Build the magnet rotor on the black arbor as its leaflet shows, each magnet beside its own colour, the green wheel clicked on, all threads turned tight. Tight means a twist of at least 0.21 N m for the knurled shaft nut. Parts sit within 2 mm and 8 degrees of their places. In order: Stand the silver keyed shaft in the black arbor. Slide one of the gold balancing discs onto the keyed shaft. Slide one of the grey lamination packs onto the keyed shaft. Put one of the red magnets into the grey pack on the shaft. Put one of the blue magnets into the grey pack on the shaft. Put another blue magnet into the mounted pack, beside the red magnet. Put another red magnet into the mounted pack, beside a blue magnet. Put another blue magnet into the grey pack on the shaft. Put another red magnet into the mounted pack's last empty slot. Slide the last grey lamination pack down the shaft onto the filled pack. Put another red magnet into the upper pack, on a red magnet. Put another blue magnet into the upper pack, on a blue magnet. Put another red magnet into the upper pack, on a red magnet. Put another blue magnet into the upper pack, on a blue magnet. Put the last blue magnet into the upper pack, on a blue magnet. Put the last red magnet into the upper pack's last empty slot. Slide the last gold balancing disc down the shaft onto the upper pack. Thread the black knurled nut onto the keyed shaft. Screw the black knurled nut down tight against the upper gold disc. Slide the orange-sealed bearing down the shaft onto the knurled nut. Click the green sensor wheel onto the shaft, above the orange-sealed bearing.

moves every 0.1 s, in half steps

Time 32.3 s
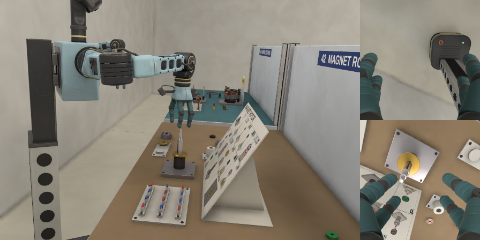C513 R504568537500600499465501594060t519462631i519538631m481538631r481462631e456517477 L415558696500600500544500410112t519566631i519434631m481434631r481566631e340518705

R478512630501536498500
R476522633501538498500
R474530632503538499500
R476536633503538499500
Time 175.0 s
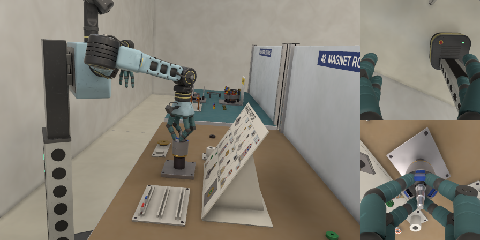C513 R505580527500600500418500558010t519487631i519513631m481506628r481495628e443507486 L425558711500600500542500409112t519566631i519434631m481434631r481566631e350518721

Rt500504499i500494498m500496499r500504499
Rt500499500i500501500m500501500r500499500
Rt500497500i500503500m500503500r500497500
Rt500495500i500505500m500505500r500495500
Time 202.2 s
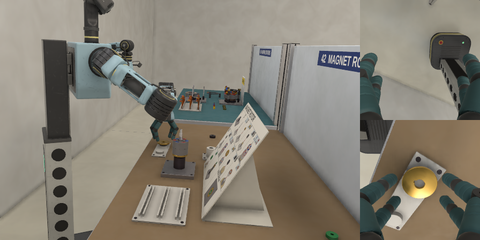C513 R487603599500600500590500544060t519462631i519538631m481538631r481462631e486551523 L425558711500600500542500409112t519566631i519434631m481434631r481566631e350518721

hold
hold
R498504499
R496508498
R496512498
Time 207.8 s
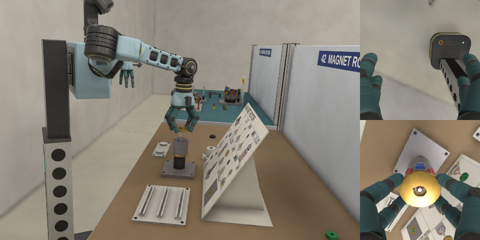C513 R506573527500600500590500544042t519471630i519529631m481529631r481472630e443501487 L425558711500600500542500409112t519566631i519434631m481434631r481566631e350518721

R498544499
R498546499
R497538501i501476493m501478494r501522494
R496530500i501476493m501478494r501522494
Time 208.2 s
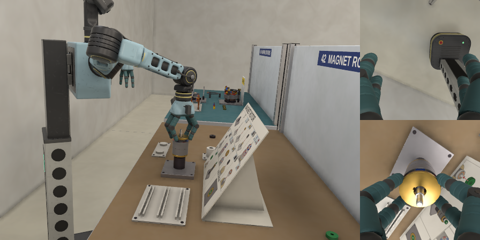C513 R506581527499600500590500544042t519471630i519529631m481529631r481472631e445502488 L425558711500600500542500409112t519566631i519434631m481434631r481566631e350518721

R497518501i501476493m501478494r501522494
Ri501476493m501478494r501522494
R498502499i501476493m501478494r501522494
Ri501476493m501478494r501522494
Ri501476493m501478494r501522494
Ri501476493m501478494r501522494
Ri502476493m502478494r502522494
Ri502476493m502478494r502522494
Rt499507499i501488498m501489498r501511498
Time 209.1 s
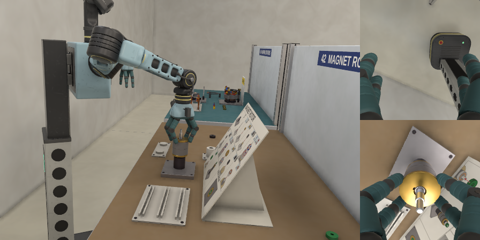C513 R506582527500600500590500544042t519471630i519529631m481529631r481472631e445502488 L425558711500600500542500409112t519566631i519434631m481434631r481566631e350518721

Rt500499500i500499500m500499500r500500499
Rt500498500i500502500m500502500r500498500
Rt500496500i500504500m500504500r500496500
Rt500494500i500506500m500507500r500493500
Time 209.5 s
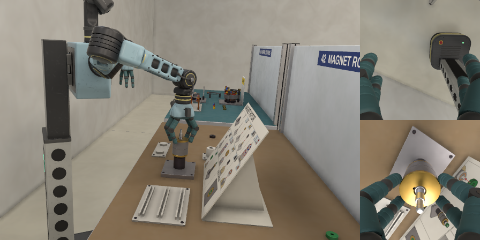C513 R506582527500600500590500544049t519467631i519533631m481532631r481468631e445502488 L425558711500600500542500409112t519566631i519434631m481434631r481566631e350518721

Rt499494500i500506500m500507500r500493500
Rt499497500i500504500m500505500r500495500
Rm500502500r500498500
R498492499
R498476499
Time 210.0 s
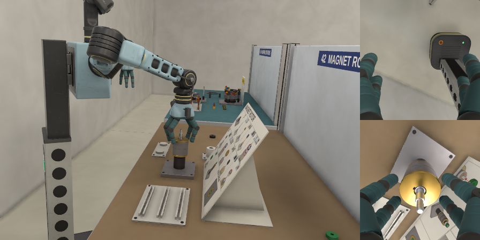C513 R506582527500600500590500544058t518463631i519537631m481537631r481463631e445502488 L425558711500600500542500409112t519566631i519434631m481434631r481566631e350518721

R498470499
hold
hold
hold
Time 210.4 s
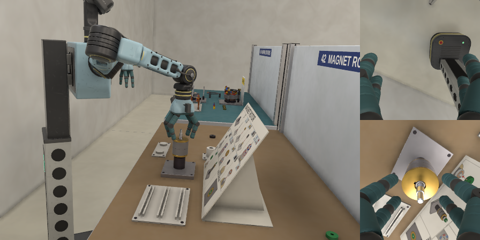C513 R505579527500600500590500544058t518463631i519537631m481537631r481463631e444501488 L425558711500600500542500409112t519566631i519434631m481434631r481566631e350518721

hold
R498470499t500506500i500494500m500494500r500506500
R499444502500498500500t500512500i500488500m500488500r500512500e488502498
R501426514500488500500t500512500i500488500m500488500r500512500
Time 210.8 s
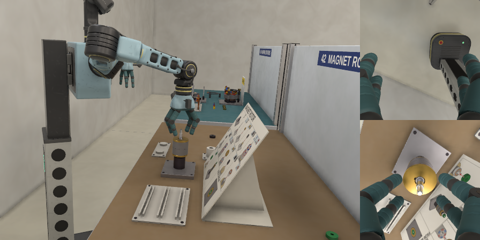C513 R506573527500600500589500545044t518471631i519531631m481530631r481470631e443501488 L425558711500600500542500409112t519566631i519434631m481434631r481566631e350518721

R506426535500476500500t500511500i500488500m500488500r500512500
R515444569500466500500t500503500i500494499m500494499r500506499
R524466602500460500500t500503500i500496500m500496500r500503500
R532486625500458500500t500504499i500493498m500493498r500506498
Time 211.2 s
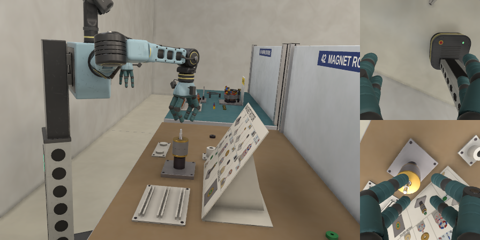C513 R508564539500600499579500561029t518478631i519522631m481522631r481477630e449505488 L425558711500600500542500409112t519566631i519434631m481434631r481566631e350518721

R536496635502458501500t500510497i500484495m500484495r500515496
R534500639502458501500t500502500i500496499m500496499r500503500
R533500641502458501500t500497502i500504502m500504502r500497502
R531500640501458498500t500495502i500508503e623596605
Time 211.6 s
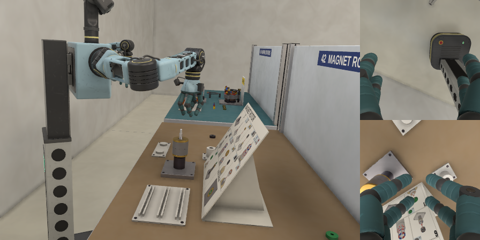C513 R515564562499600500562501578021t518480631i519517630m481517630r481482630e473523497 L425558711500600500542500409112t519566631i519434631m481434631r481566631e350518721

R531500640501458498500e608574616
R531500640501456498500e594540620
R531500640501456498500e582508617
R531498640501456498500e571482616
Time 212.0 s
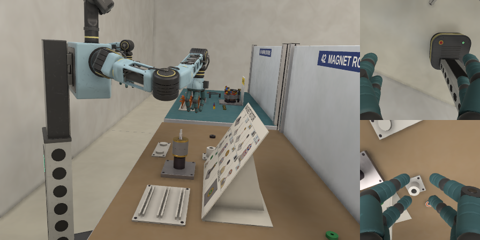C513 R520565586498600499541501591026t518479631i519521631m481521631r481480631e490532517 L425558711500600500542500409112t519566631i519434631m481434631r481566631e350518721

R532498638502458496500e560474619
R533498636502458496500e550472622
R533500636502458496500e539472626
R535500637502458496500
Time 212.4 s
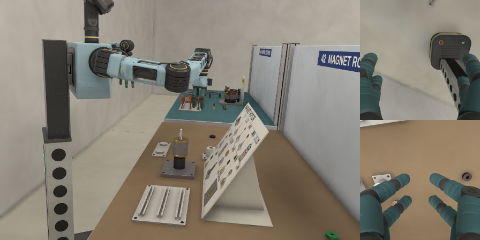C513 R526565610498600499517501599026t518479631i519521631m481521631r481480631e499528538 L425559711500600500542500409112t519566631i519434631m481434631r481566631e350518720

R534500635502458496500
R534498630504458497500
R532500622504458497500
R526500603504456497500
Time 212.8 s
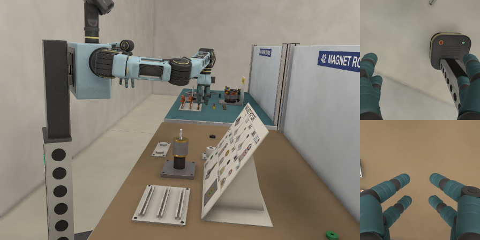C513 R532564632498600499493501600026t518479631i519521631m481521631r481480631e501524561 L425559711500600500542500409112t519566631i519434631m481434631r481566631e350519721

R519500578502460496500
R512500545503472495500
R507500520502484496500
hold
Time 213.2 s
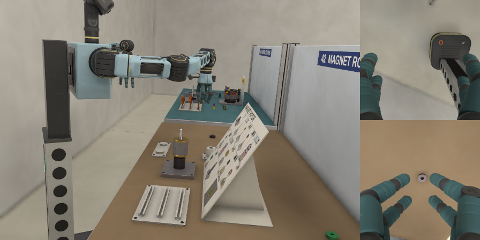C513 R534565640499600499477501597026t518479631i519521631m481521631r481480631e498522573 L425559711500600500542500409112t519566631i519434631m481434631r481566631e350519720

hold
hold
hold
hold
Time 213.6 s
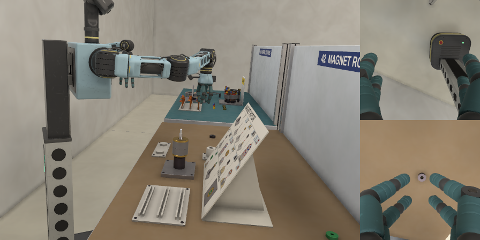C513 R534565640500600499476500597026t518479631i519521631m481521631r481480631e498522574 L425559711500600500542500409112t519566631i519434631m481434631r481566631e350519720

hold
R501498494
hold
hold
hold
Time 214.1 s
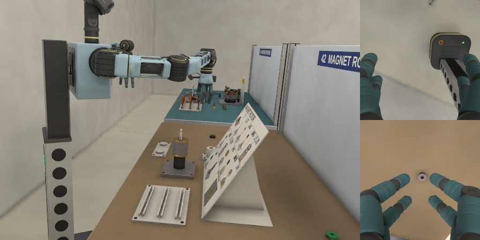C513 R534565640500600500476500597026t518479631i519521631m481521631r481480631e498522573 L425559711500600500542500409112t519566631i519434631m481434631r481566631e350519720

hold
B504500500
B514500499
B526500498
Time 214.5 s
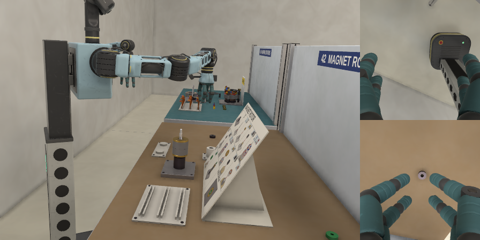C513 R537564641500600500477500597026t518479631i519521631m481521631r481480631e500522575 L427558712501600500542500409112t519566631i519434631m481434631r481566631e353519722

B534500497
B535500497
B527500498
R492496494 B514500499
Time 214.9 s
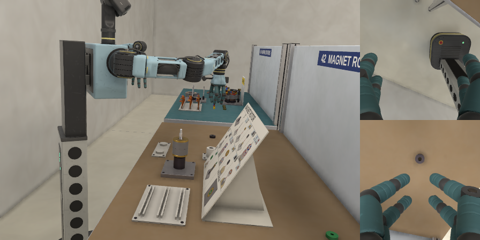C513 R552566647499600499477501597026t518479631i519521631m481521631r481480631e512522579 L443559719499600500542500409112t519566631i519434631m481434631r481566631e366519728

hold
hold
hold
hold
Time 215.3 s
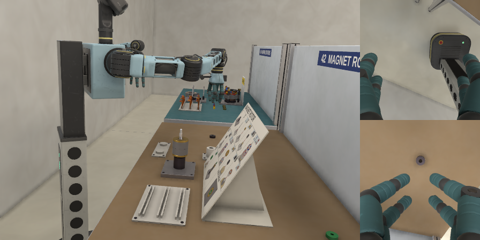C513 R548564645500600500477500597026t518479631i519521631m481521631r481480631e513522579 L440558717500600500542500409112t519566631i519434631m481434631r481566631e366519728

hold
hold
hold
hold
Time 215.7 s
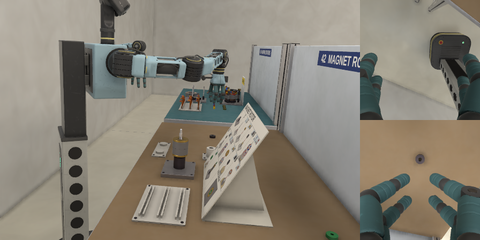C513 R550565646500600500477500597026t518479631i519521631m481521631r481480631e513522579 L441559718500600500542500409112t519566631i519434631m481434631r481566631e366519728

hold
hold
hold
R499524497
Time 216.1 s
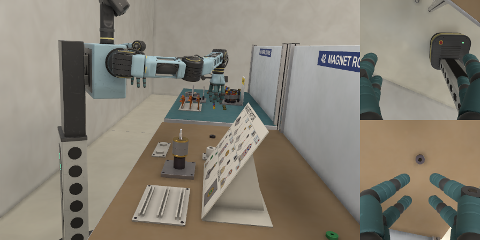C513 R550565646500600500477500597026t518479631i519521631m481521631r481480631e513522579 L441559718500600500542500409112t519566631i519434631m481434631r481566631e366519728

R497548496
R497582496
R499604497
R499620497
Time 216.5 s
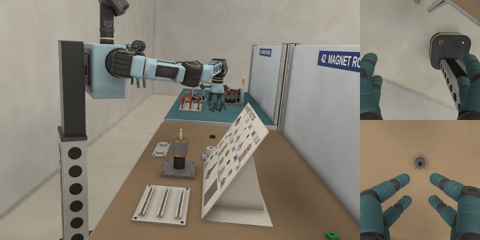C513 R550579646500600499477501597026t518479631i519521631m481521631r481480631e513528579 L441558718500600500542500409112t519566631i519434631m481434631r481566631e366519728

R499624497
R497618496
R497610496
R497590496
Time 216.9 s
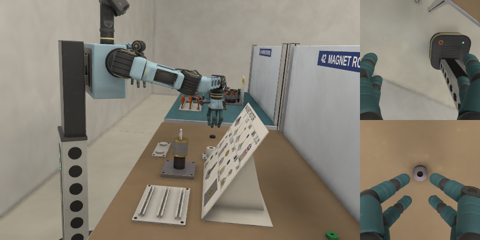C513 R550599646499600499477501597026t518479631i519521631m481521631r481480631e511537580 L441559718500600500542500409112t519566631i519434631m481434631r481566631e366519728

R499570497
R499542497
hold
hold
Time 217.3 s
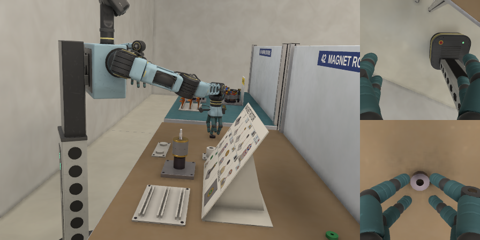C513 R550606646500600499477501597026t518479631i519521631m481521631r481480631e509541582 L441559718500600500542500409112t519566631i519434631m481434631r481566631e366519728

hold
hold
R496504495
R493508496503502499500
R495512497
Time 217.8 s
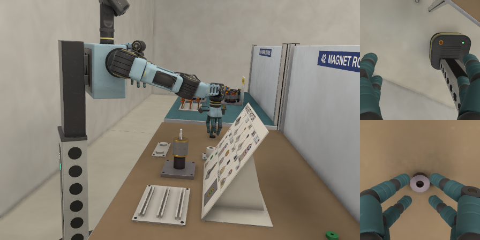C513 R549607646500600500478500598026t518479631i519521631m481521631r481480631e509541581 L441559718500600500542500409112t519566631i519434631m481434631r481566631e366519728

R497512496
R497516496500500500500e497500505
R497520496
R499520497
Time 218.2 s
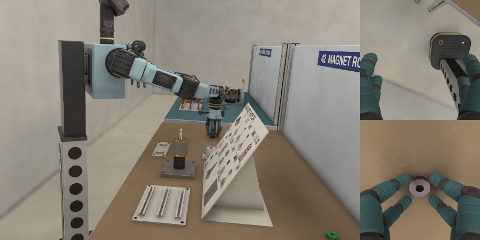C513 R549610645500600500478500598026t518479631i519521631m481521631r481480631e509542581 L441559718500600500542500409112t519566631i519434631m481434631r481566631e366519728

R499516497
R499510497
hold
Rm500501500
hold
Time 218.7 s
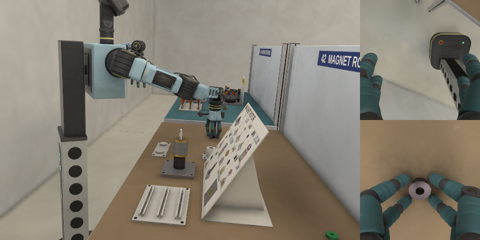C513 R549611645500600500478500598026t518479631i519521631m481520631r481479631e508542582 L441559718500600500542500409112t519566631i519434631m481434631r481566631e366519728

Rr500499500
hold
Rt500505500i500495500m500495500r500505500
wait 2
Rt500505500i500495500m500495500r500505500
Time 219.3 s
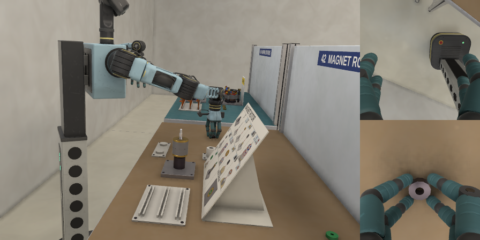C513 R549611645500600500478500598018t518483631i519517631m481517631r481483631e508542582 L441559718500600500542500409112t519566631i519434631m481434631r481566631e367519728

Ri500495500m500495500r500505500
Rt500505500i500495500m500495500r500505500
Rt500502500i500495500m500495500r500505500
Ri500498499m500498499r500501499
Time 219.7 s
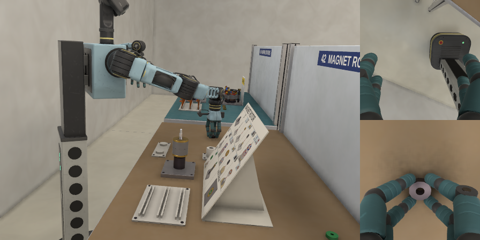C513 R549611646500600500478500598011t518487631i519514631m481513631r481487631e508542582 L441559718500600500542500409112t519566631i519434631m481434631r481566631e367519728

Rt500504498i500493497m500493497r500507497
Rt500508497i500488495m500488495r500512495
Rt500509496i500486494m500486494r500514494
hold
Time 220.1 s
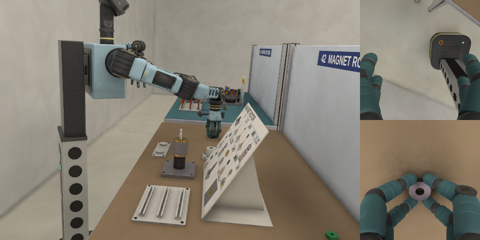C513 R549611645500600500478500598007t519488630i519512630m481510630r481489630e508542582 L441559718500600500542500409112t519566631i519434631m481434631r481566631e367519728

R498488495500496500500t500508497
R496462491500492500500
R490438472500484500500
R477428438500474500500
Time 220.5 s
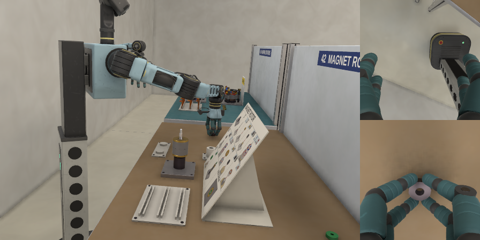C513 R549607644500600500474500597005t519489630i519511630m481510630r481490630e510541578 L441559718500600500542500409112t519566631i519434631m481434631r481566631e366519728

R465432404500468500500
R456440382500464500500
R453446371499462502500e505480358
R451450367499462502500e493476360
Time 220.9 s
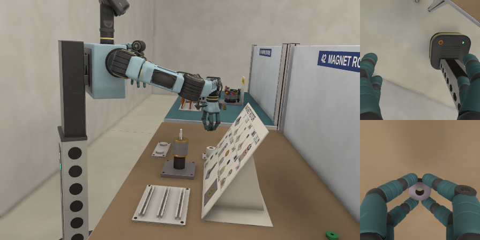C513 R543596627502600501456500590005t519489630i519511630m481510630r481490630e513539556 L441558718500600500542500409112t519566631i519434631m481434631r481566631e366519728

R451452367498462504500e482468364
R449454366498462504500
R449454366498462504500
R449454366498462504500
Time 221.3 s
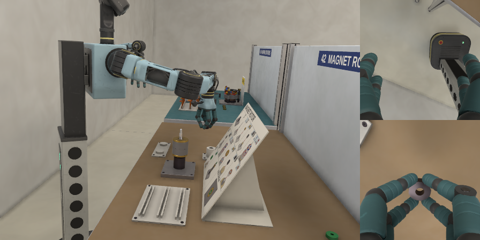C513 R534589606501600501437500578005t519489630i519511630m481510630r481490630e509533532 L441559718500600500542500409112t519566631i519434631m481434631r481566631e366519728

R451454367498462504500
R451454367498462504500
R451454367498464504500
R450452369497464501500
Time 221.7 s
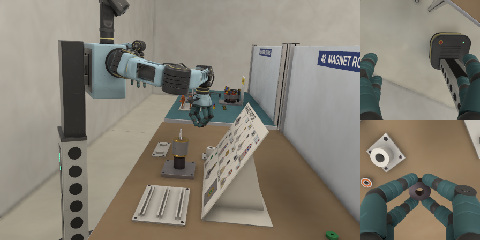C513 R526581584501600501422500562005t519489630i519511630m481510630r481490630e497527512 L441558718500600500542500409112t519566631i519434631m481434631r481566631e367519728

R450452369497462501500
R450452369497462501500
R451454367499462502500
R451454367498462504500
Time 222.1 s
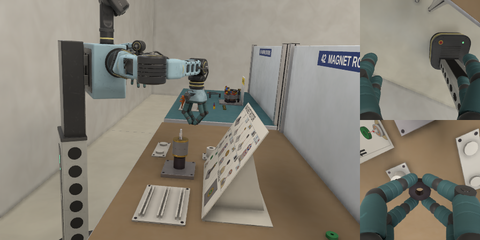C513 R518573562501600501410500544005t519489630i519511630m481510630r481490630e476517497 L441558718500600500542500409112t519566631i519434631m481434631r481566631e367519728

R450454369499462502500e351464457
R450452369499462502500e353472474
R450460376499462502500e360480487
R455472385499462502500e377486498
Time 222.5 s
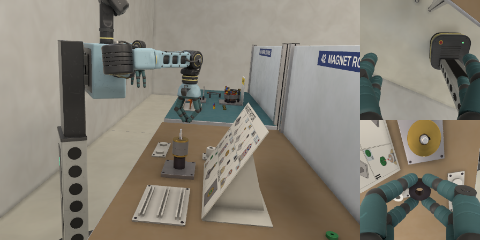C513 R511566540500600501403500523005t519489630i519511630m481510630r481490630e451512491 L441558718500600500542500409112t519566631i519434631m481434631r481566631e367519728

R463494408499466502500e405492504
R477520438497470501500e441496505
R487530466497478501500
R494522486
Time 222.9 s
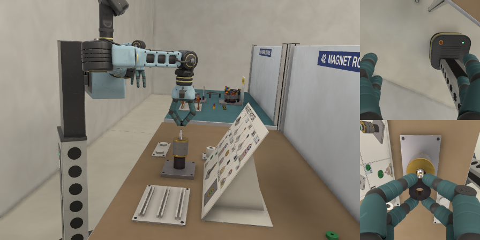C513 R506567528500600501400500505005t519489630i519511630m481510630r481490630e438511492 L441558718500600500542500409112t519566631i519434631m481434631r481566631e367519728

hold
R498502499500498500500
R498500499
hold
hold
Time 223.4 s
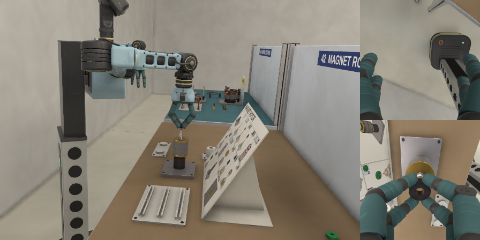C513 R506568527500600500400500503005t519489630i519511630m481510630r481490630e438511492 L441558718500600500542500409112t519566631i519434631m481434631r481566631e367519728

hold
hold
hold
R499500502
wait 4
R497502501
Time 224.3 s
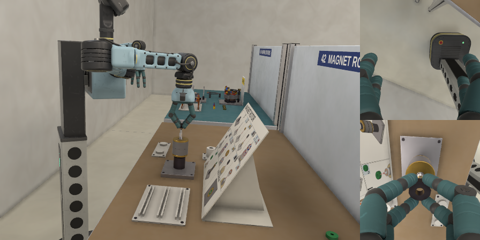C513 R506569527500600500400500503005t519489630i519511630m481510630r481490630e438511492 L441558718500600500542500409112t519566631i519434631m481434631r481566631e367519728

R497508501
R497512501
R498514499
R498514499
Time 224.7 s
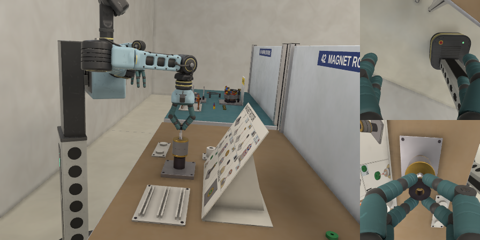C513 R506570528500600500400500503005t519489630i519511630m481510630r481490630e438510492 L441558718500600500542500409112t519566631i519434631m481434631r481566631e367519728

R498514499
R500514500
R499514502
R498512499
